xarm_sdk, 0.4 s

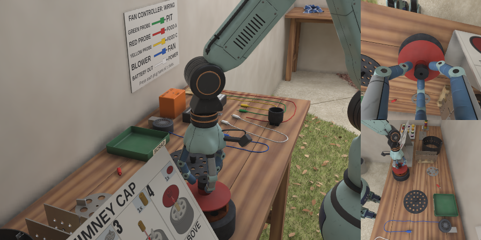R 315 217 133, 0 0 -100, 29 96 0, 40, tips 0 -28 147, 24 14 147, -24 14 147. Base. Camera 12 854 618, 45 -79 -42, -88 -48 -4
arm.set_servo_cartesian([315.1, 217.1, 132.6, -180.0, 0.2, 163.2])
arm.set_gripper_position(239)
arm.move_thumb(0.0, -28.1, 146.8)
arm.move_index(23.8, 14.2, 146.9)
arm.move_middle(-24.2, 14.1, 146.9)
base.move(0.0, 0.0, 0.0)

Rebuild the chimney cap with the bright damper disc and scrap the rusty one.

arm.set_servo_cartesian([315.4, 218.4, 132.9, -180.0, 0.2, 163.2])
arm.set_gripper_position(162)
arm.move_thumb(0.0, -20.9, 146.9)
arm.move_index(18.8, 11.2, 146.9)
arm.move_middle(-19.2, 11.1, 146.9)
